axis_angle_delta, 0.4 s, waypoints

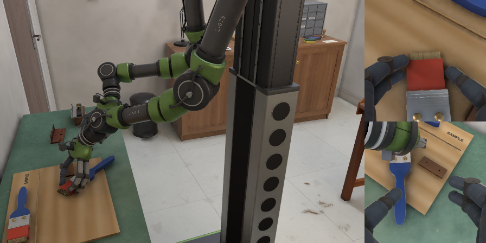R 434 -177 116, 62 35 -71, 60 -79 14, 62, tips 0 -40 145, 12 39 146, -12 39 147. L 536 -33 29, 46 40 -80, 51 -85 -13, 52, tips 0 36 145, 12 -30 146, -12 -35 147. Base. Camera 472 885 677, -30 -84 -45, -94 34 -1

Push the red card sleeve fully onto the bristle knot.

right position: 0.0 0.0 0.0; gripper: 6.2; thumb: 0.0 0.0 0.0; index: 0.0 0.0 0.0; middle: 0.0 0.1 0.0
left position: 0.0 0.0 -0.1; rotation: 0.54 0.74 -0.40 0.1; gripper: 7.0; thumb: 0.0 1.3 0.0; index: 0.0 -0.8 0.0; middle: 0.0 -0.4 -0.1
base: 0.0 0.0 0.0
